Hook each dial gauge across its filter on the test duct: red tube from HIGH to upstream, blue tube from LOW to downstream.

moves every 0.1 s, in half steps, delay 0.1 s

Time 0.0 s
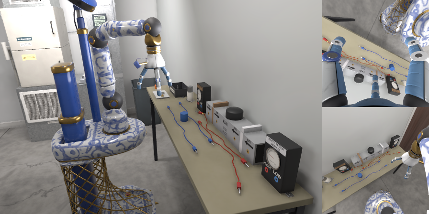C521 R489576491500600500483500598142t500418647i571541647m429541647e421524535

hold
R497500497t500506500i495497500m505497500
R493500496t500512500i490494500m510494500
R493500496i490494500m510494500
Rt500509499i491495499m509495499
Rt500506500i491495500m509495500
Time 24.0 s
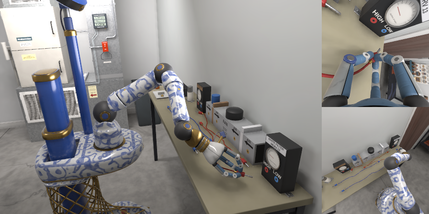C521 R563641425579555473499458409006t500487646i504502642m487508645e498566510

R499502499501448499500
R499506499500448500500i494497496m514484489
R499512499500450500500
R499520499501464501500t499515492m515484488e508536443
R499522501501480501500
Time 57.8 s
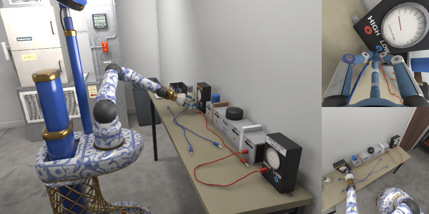C521 R548646608586549516540456419006t500485645i504502641m488506645e424575582

Rt499516491
Rt498516491
Rt498516491
Rt498516491m515482487
Rt498516491
R501498501t498522487i496497498m521479482
R506498503t498527482i489493492m528476473
R513498504t498528481i488492491m529475472
R519500503t498528480m529475471
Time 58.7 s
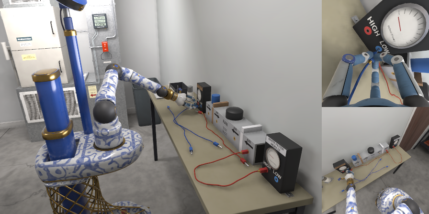C521 R548645608586549516540456419005t500486645i503502641m488507645e425575582

R523500502t498526482m528475472
R527502503t498525484m527476474
R526502504t498525484
R530502505t498525483i490493492
R534502507t500524485i481489483m531483475
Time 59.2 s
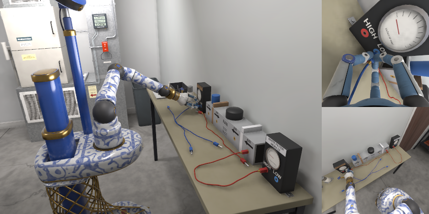C521 R552645608586549516540456420005t500486645i502501640m487506645e429575582

R534504507
Rt500518490i486492489m526487483
R511502502t500506497i495497496m509494495
R504502501t500499500i501500500m499499500
R501500501t500499500i501501500m499499500
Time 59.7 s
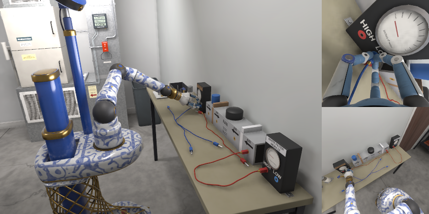C521 R554645609586549516540456420005t500486644i502501640m487507645e431575582

R500500500t500498500i502501500m498500500
R499500499t500498500i503501501m498500500
R493498499t500498500i503501501m498500500
R484498497t500498500i502501500
R476498494t500500499m499499500
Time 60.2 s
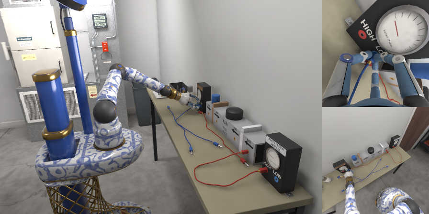C521 R553645609586549516540456419011t500482645i505502640m484508645e430575582

R473500494t500501500
R471504493t500501500i503502502m499500500
R483502495t500498501i508505504m499502500
R494500497t500497502i510506506m499503501
Rt500496502i510506505m499503501
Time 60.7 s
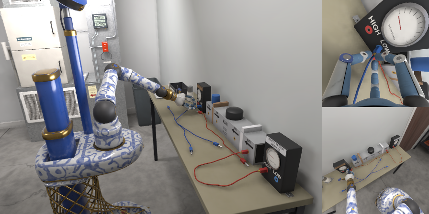C521 R547645607586549516540456420015t500482645i508504641m483508645e423575582

Rm499502501
Ri504503501
hold
Ri502501501
hold
R499498499
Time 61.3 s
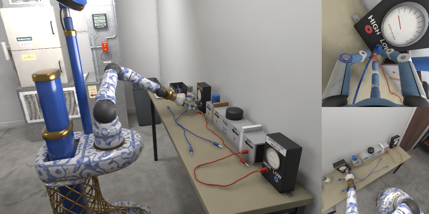C521 R547645607586549516540456420027t500479647i519511646m482511646e423575582

R488486492500498500500
R478474483500494500500
R474466460500482500500e498432463
R478466437500466503500e529400440
R491476417499454504500e572392422
